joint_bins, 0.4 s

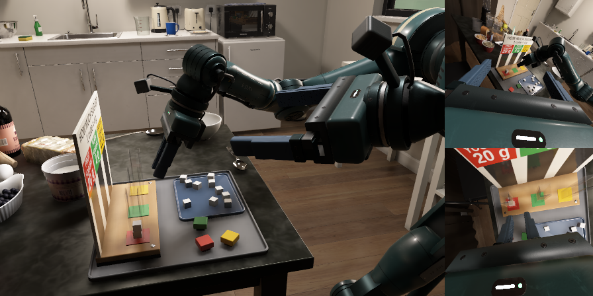R joints 66 13 -46 76 -141 94 31, 635 -94 156, 45 7 -89, 15 -99 0, 23. L joints 35 35 -14 133 -128 66 24, 481 116 316, 74 -63 -22, -60 -77 20, 110. Torso joints 308. Base. Camera 572 501 454, -9 -91 -40, -99 10 -2

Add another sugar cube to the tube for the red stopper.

88 176 137 188 142 122 120 54 128 128 128 128 128 128 128 255 128 128 128 128
